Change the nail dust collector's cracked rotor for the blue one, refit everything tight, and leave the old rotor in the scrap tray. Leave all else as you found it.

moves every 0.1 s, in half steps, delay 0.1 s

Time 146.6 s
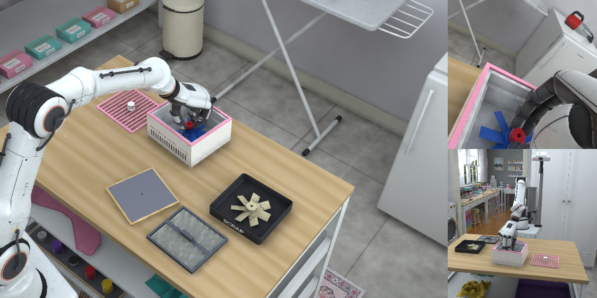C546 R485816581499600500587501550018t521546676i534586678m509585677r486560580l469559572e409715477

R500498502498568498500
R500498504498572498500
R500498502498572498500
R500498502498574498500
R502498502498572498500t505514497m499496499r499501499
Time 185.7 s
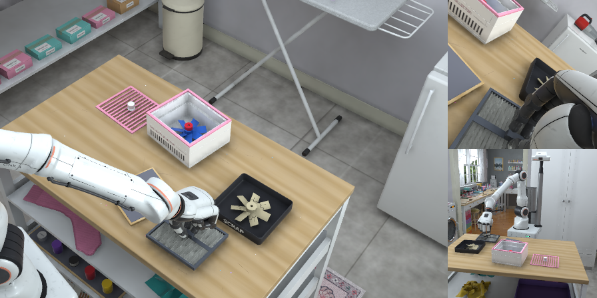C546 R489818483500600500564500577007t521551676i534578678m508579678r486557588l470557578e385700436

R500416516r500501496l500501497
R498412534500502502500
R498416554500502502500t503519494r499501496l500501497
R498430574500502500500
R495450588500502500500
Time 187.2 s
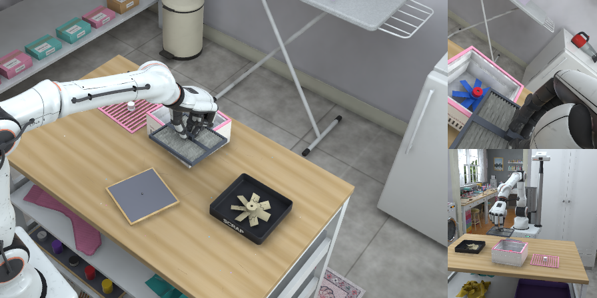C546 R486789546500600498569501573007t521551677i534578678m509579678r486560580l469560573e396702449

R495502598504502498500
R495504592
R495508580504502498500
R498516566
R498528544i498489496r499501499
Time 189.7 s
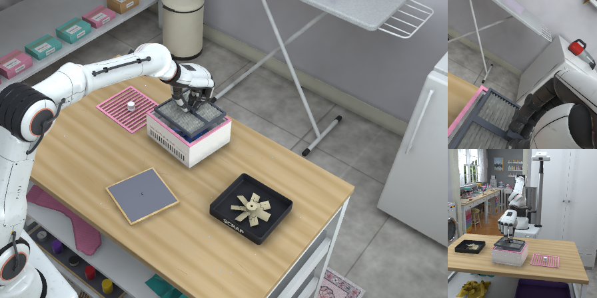C546 R486797580506600504574493567007t521551677i534578678m509579678r485561579l469560572e405710469

R500510498
R500510498
R498510498
R498510498
R500508498
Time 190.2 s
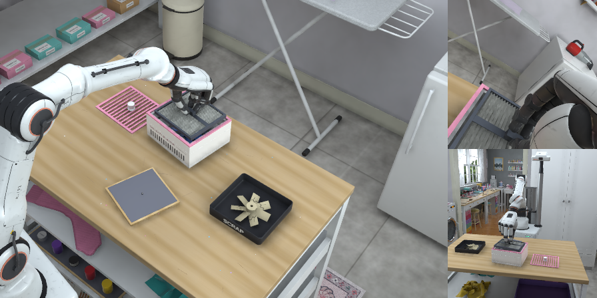C546 R486800581506600504574492567007t521551677i534578678m509579678r485561579l469560572e405710470

R498506496
R494504496
R492500498
R492500498
R494502498500500502500
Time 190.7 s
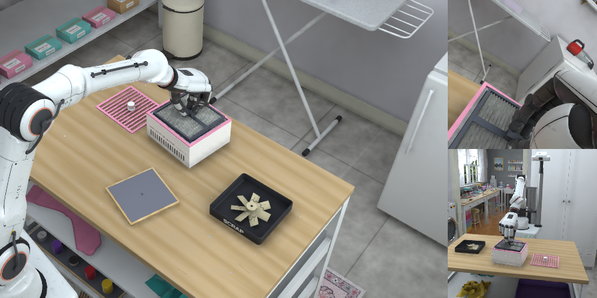C546 R485801581507600504574492567007t521551677i534578678m509579678r485561579l469560572e405710469

R498504498500500504500
R500506498500500506500t505519494i497488495m499493497
R500506498500500506500
R502506498500500506500
R504508498500500506500
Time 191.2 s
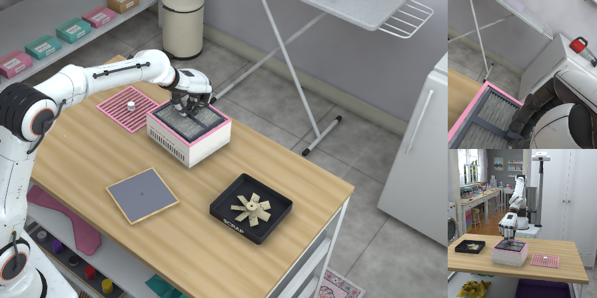C546 R485802581503600504574495567007t521551677i534578678m508579678r485561579l469560572e406710470

R504510498
R502512498
R500512496
R498510496
R500510498
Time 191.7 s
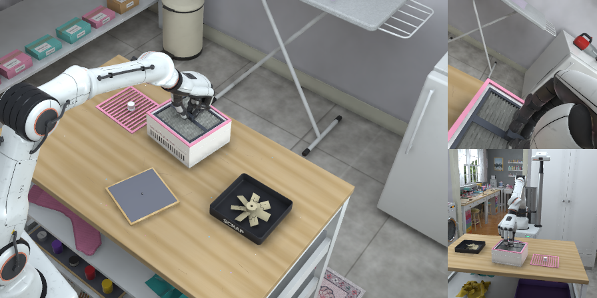C546 R485805581501600504574497567007t521551677i534578678m508579678r485561579l469560572e407711471

R500512498
R500512498
R500510498
R500508498
R498508496
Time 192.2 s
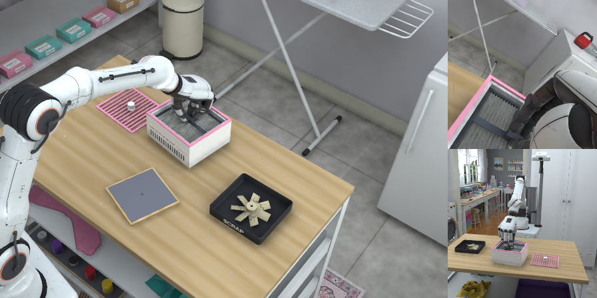C546 R485808581501600504574497567007t521551677i534578678m508579678r485561579l469560572e408712472

hold
hold
R500502498
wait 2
Rt503512497i498492497m500495498
Rt501503499i500498499m500499499
R500500498t500499500i500501500m500501500
R500496498t500499500i500501500m500502500
R500482498t500498500i500502500m500502500
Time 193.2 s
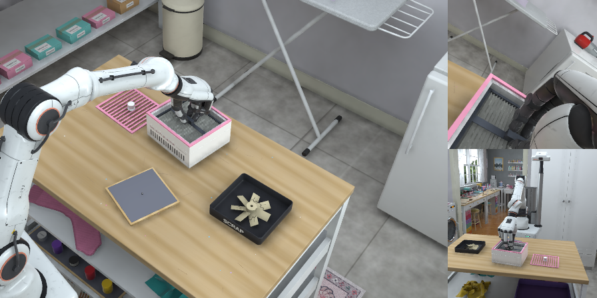C546 R485809581501600504574497567010t521548677i534579678m509581678r485561579l469560572e408712472

R498466498t500501500i500499500m500500499
R490450504t500497500i500504500m500504500r500500501l500500501
R478446510t500492500i500511500m500510500r501497504l500500504
R460454522t500489500i500515500m500513501r500497509l501497507
R444468534498498500500t501493500m500509500r500498506l502495506
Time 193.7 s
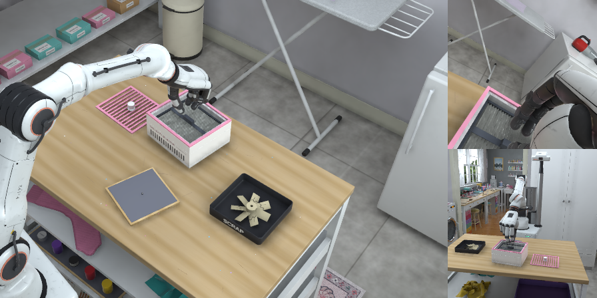C546 R482797583501600504574497567023t521543677i534586678m509588678r486559582l468559575e406710470

R430486546498496502500l501497506
R418496553r500500503l501498504
R412502555498496500500l501500503
R410500555r500500503l501500503
R410502555500496500500r500500503
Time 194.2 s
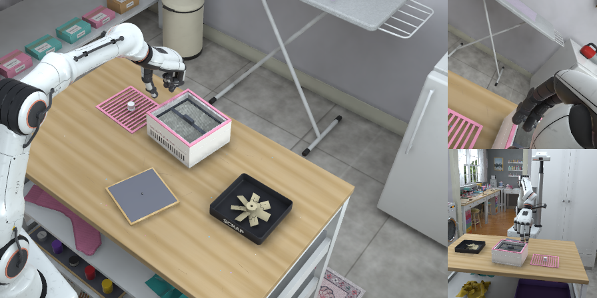C546 R458794598500600502572498569035t521538677i534595678m509595678r486557590l470555583e399711476

R414506553500496502500r500500503
R422518549500496502500
R434534542500496500500r500500502
R452552530500496500500
R468562518500496502500
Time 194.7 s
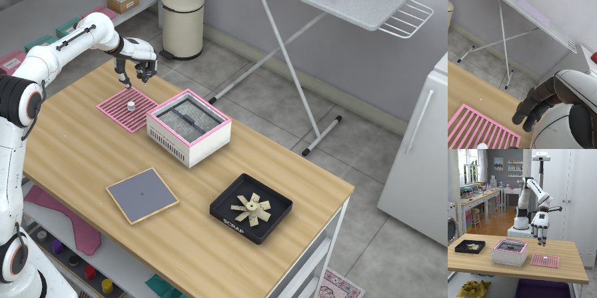C546 R439802611501600501570499571035t522538677i534595678m509595678r486557594l470555585e395716485

R482562508
R492554502
R498540498500498500500
R500528496
R500514496
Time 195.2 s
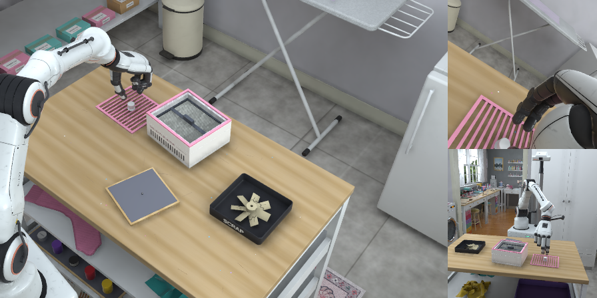C546 R436814613500600500569500573035t522538677i534595678m509595678r486557594l470555585e395719489

hold
hold
hold
hold
R500510498500496500500
R498522496500494500500
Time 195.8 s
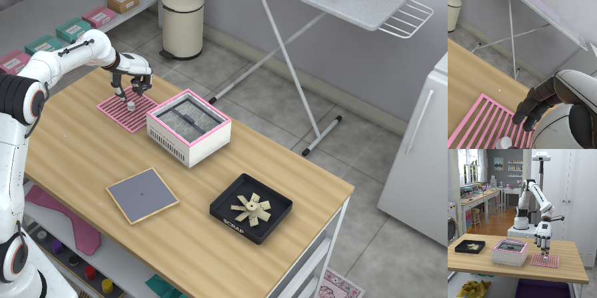C546 R436815612500600500568500573035t522538677i534595678m509595678r486557594l470555585e395719489

R498534496500494500500
R498536496
R500530496
R500524496t500504500i500497500m500498500
R500518496t500506500i500495500m500496500
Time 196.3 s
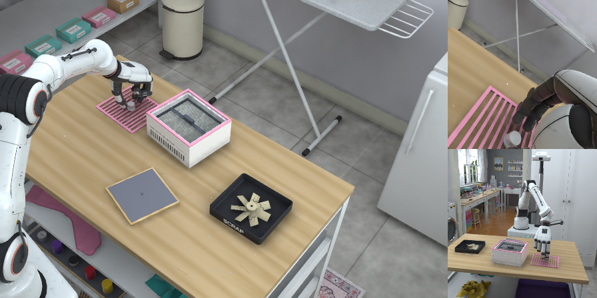C546 R436824612500600500566500575034t522539677i534594678m509594678r486557594l470555585e396720491

R500514498t500506500i500495500m500496500
R500506498502500500500t500505500i500494500m500495500
Rt500505500i500494500m500496500
Rt500505500i500494500m500496500
Rt500505500i500494500m500495500
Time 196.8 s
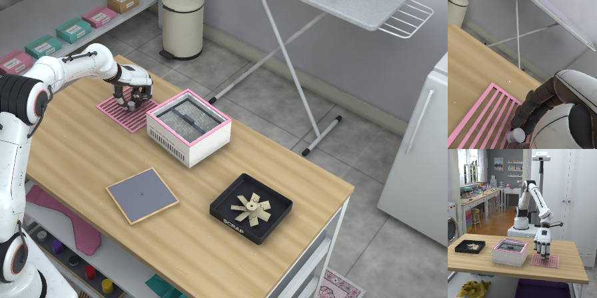C546 R436826612500600500566500575018t522547677i534586679m509587678r486557594l470555585e396721491

Rt500500499i500499499
Rm500495500
Rt500507498i499495499m500499499r500500499
Rt501515496i499492498m500497498r500500496l500501497
R500498498t501518495i498491498m500497497l501500496
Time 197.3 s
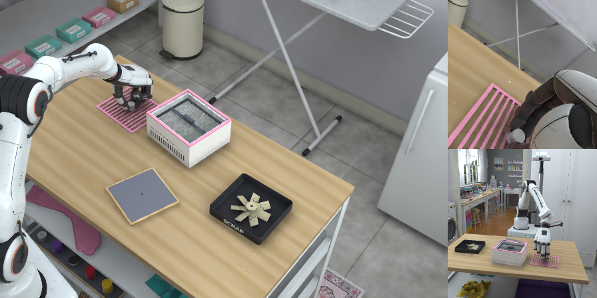C546 R436826612500600500566500575016t521547677i534584678m509584678r486557593l470555585e396721491

R500488498t501516496m500495498r500500496l501501496
R500474498t502515496r500500496l501501496
R500456496r500500496
R500440496m500493497r500501496l501501497
R502422496500502500500t503516496i498490497r500501496l500501497
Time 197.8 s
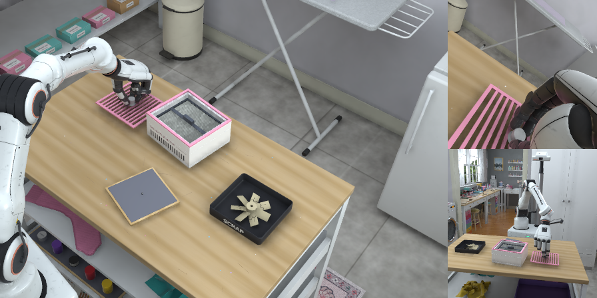C546 R436817612500600501566499575014t521549677i534584679m509585678r486557586l470557578e395718488

R506412494t503518495i498489497m500492497r500501496l500501497
R516408486500502500500t503520494i498488496m499491496r500501496l500501497
R532412476l500501497
R550428464498502502500r499501497
R566448454498502502500r499502498l500501498
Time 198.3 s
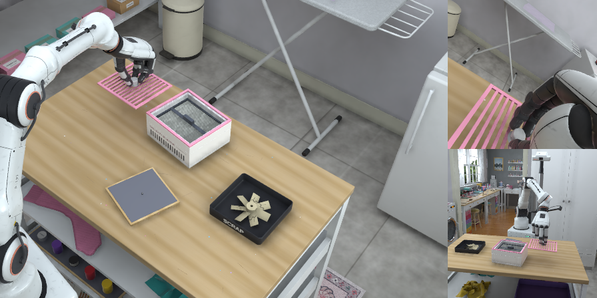C546 R441796609500600501567499574013t521550677i534583679m508584677r486559581l469559573e395714483

R578472447500502500500
R584486443500502500500
R590496439500504500500
R588498441
R584500443498502498500
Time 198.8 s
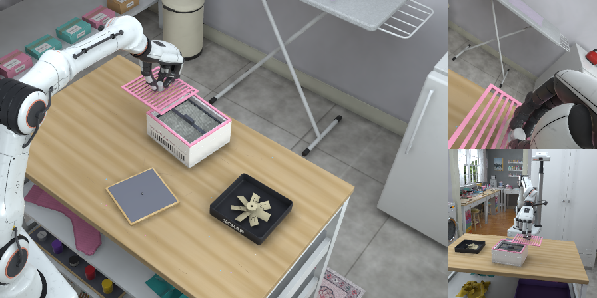C546 R464790594499600501569500572013t521550677i534583679m508584677r486560580l469559572e400711474

R580500447498502498500
R568508450
R556516458500502500500
R542526470
R526532480
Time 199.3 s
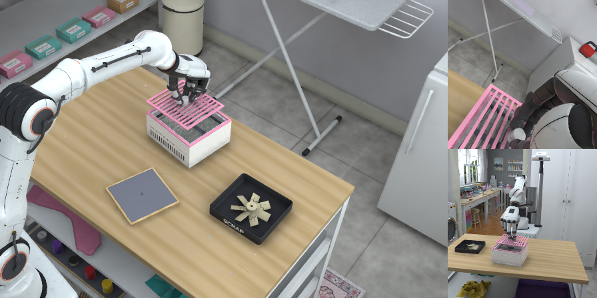C546 R483792582499600500570500572013t521550677i534583679m508584677r486560580l469559572e406710470

R512528490500502498500
R504520494
R500512496
hold
hold
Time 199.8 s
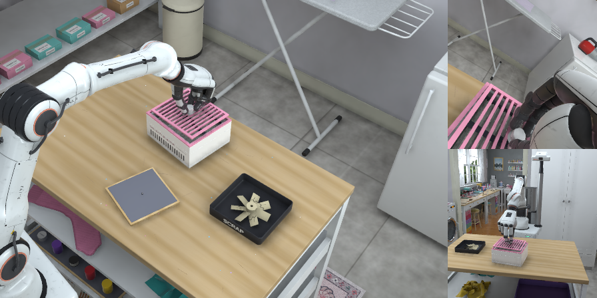C546 R485798580500600500570500571013t521550677i534583679m508584677r486560580l469559572e407711471

hold
R500500498502502498500
R498502496506504494500
R496504496506502492500
R496506496
R498510498
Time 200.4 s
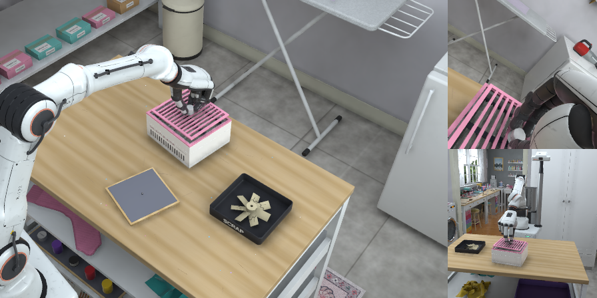C546 R485798580504600503571495570013t521550677i534583679m508584677r486560580l469559572e406710469

R500512498
R498510498
R494504496
R490502498
R490500498
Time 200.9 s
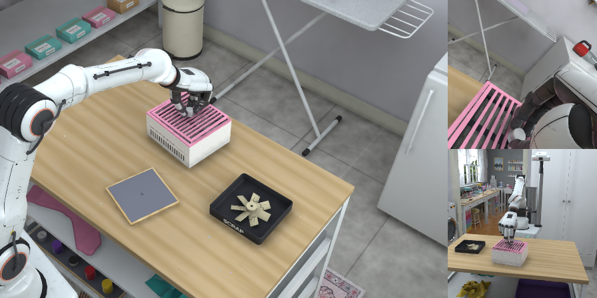C546 R484801580504600503572495570013t521550677i534583679m508584677r486560580l469559572e405710469

R494502498500500502500
R496502498500500504500
R498504498500500506500
R500506498500500506500
R502506498500500506500
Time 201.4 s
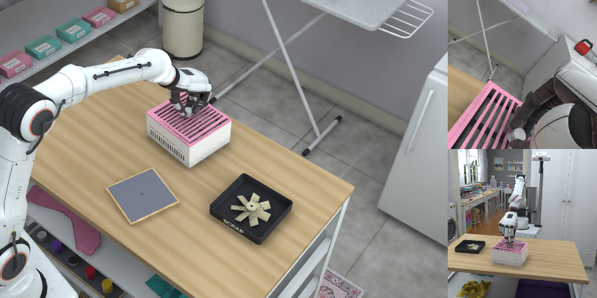C546 R484801580502600503572496570013t521550677i534583679m508584677r486560580l469559572e406710469

R502506498500500506500
R502506498
R502506498
R500504498
hold
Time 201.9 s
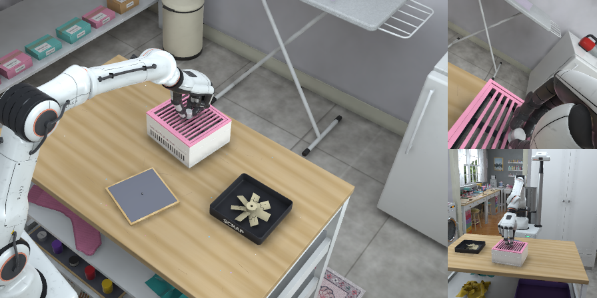C546 R484803580498600503572499570013t521550677i534583679m508584677r486560580l469559572e407711470

hold
Rt502510497i498494498m500496498
R498500498t499500500i500499500m500499500
R498498498t500499500i500501500m500501500
R500496498t500499500i500502500m500502500
R500484498t500498500i500502500m500502500
R500468498t500501500i500499500m500499500
R498452496t501495500i500505500m500504500r500499501l500499501
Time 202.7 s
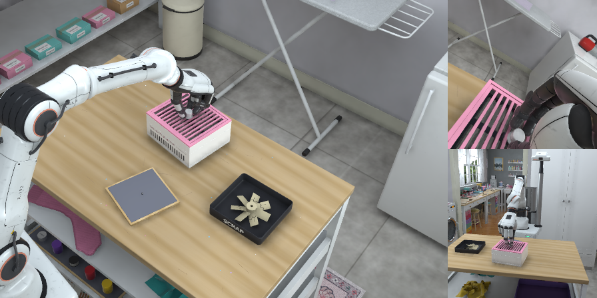C546 R484800580498600503572499570018t520547677i535586679m508587678r486560580l469559572e407710470

R498440494t501490499i499510499m500511500r500500505l501498505
R492426484t501485499i499515499m501517500r500498505l500498504
R482424472t500483500i499517500m501518501r500498510l501498508
R470428458t500483500i500517500m501518500l500499505
R460440444500500502500t500483500i500517500m500517500r500499506l501500504
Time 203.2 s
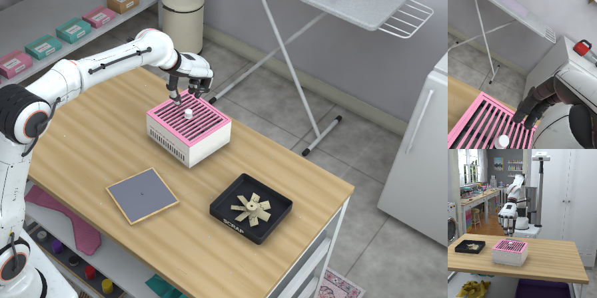C546 R482784577498600503572499570048t521533676i534601678m509603678r486558586l469557577e403707465

R456458434m500510500r500500503l501500502
R454474432m500503500r500500503l501500502
R456484438i500501500r500500502l500500502
R460488444l500499502
R468492454
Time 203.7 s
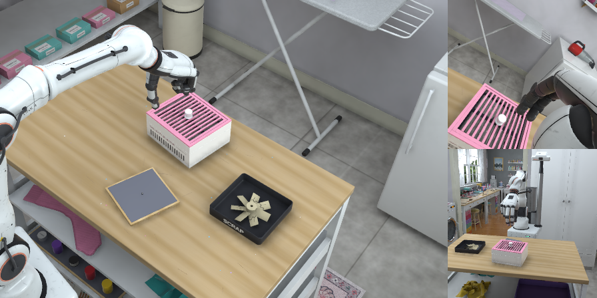C546 R470772560498600504572498570081t521516676i534617678m509618678r486557594l469556583e389701445

R474494462l501499501
R480496470
R486498480
R494500490
hold
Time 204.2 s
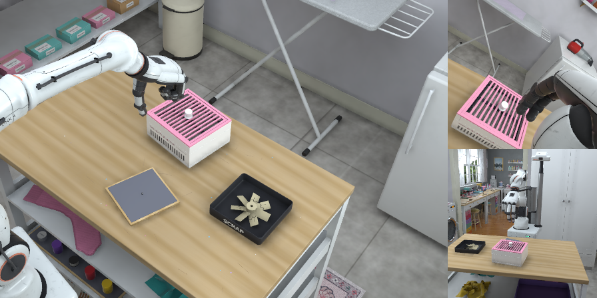C546 R464770552498600504572499570081t521515676i534617678m509617678r486557594l470555584e385700439

hold
hold
hold
hold
hold
